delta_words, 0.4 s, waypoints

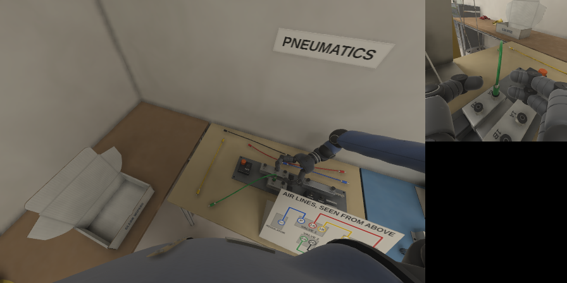R 349 798 382, -88 34 -33, -36 -3 93, 42, tips 0 -33 158, 15 31 160, -15 32 160. Base. Camera 922, -1 80 60, 100 1 0

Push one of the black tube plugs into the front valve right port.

R right 16 up 16 away 16 tipaway 5 cw 13 tipright 19 close 1t500500500i500500500m500501500 B500500500
